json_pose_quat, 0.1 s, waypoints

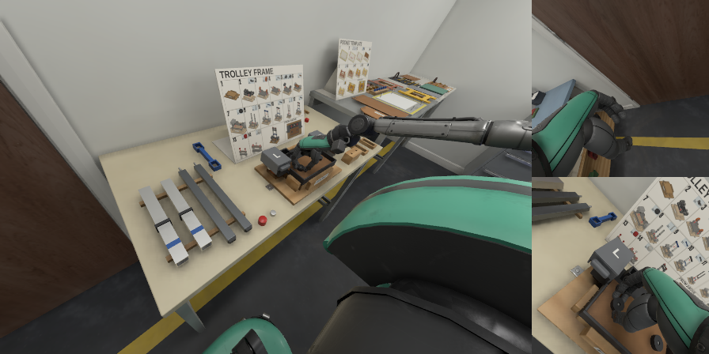R 390 -494 827, 0 0 -100, 98 20 0, 16, tips 12 32 124, 25 62 126, 7 64 126, -10 40 58, -21 40 53. L 391 497 929, 0 0 -100, -90 -44 0, 31, tips 15 -24 125, 24 -70 125, 6 -70 125, -10 -40 66, -21 -39 60. Base. Head -42 34. Camera 170 -59 1199, 46 -55 -69, -65 -74 16
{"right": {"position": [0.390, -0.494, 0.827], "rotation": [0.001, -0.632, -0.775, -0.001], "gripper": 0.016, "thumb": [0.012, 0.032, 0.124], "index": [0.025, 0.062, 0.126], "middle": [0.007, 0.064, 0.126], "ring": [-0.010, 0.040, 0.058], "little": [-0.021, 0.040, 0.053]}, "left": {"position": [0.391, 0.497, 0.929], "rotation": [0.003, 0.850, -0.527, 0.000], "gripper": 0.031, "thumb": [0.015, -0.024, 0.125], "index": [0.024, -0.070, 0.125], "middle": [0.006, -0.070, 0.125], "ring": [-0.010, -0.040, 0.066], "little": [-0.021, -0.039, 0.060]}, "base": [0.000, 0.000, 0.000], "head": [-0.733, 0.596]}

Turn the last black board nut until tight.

{"right": {"position": [0.390, -0.495, 0.827], "rotation": [0.001, -0.662, -0.750, -0.001], "gripper": 0.001, "thumb": [0.018, 0.054, 0.116], "index": [0.022, 0.050, 0.121], "middle": [0.006, 0.052, 0.121], "ring": [-0.010, 0.041, 0.057], "little": [-0.021, 0.041, 0.052]}, "left": {"rotation": [0.001, 0.852, -0.524, -0.002], "thumb": [0.015, -0.023, 0.125], "ring": [-0.009, -0.040, 0.066]}, "head": [-0.716, 0.598]}
